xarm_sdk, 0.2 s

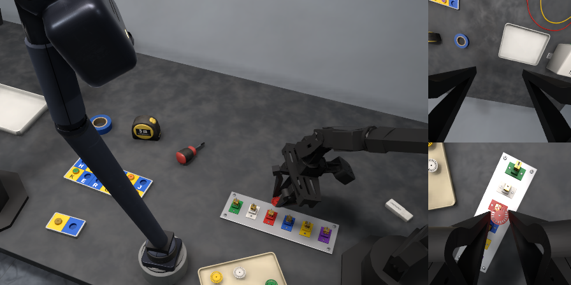R 170 -219 871, -10 34 -93, 94 33 2, 25. L 397 469 1094, -3 0 -100, 0 100 0, 66. Camera -452 -210 1686, 68 15 -72, 21 -98 0
right.set_servo_cartesian([170.4, -219.2, 871.0, 178.7, -20.8, 109.8])
right.set_gripper_position(317)
left.set_servo_cartesian([397.4, 469.4, 1093.9, 179.9, -1.7, -179.9])
left.set_gripper_position(850)

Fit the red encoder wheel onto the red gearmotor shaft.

right.set_servo_cartesian([165.6, -211.0, 871.0, 179.2, -21.6, 93.0])
right.set_gripper_position(258)
left.set_servo_cartesian([397.4, 469.6, 1093.9, 179.8, -1.7, -179.9])
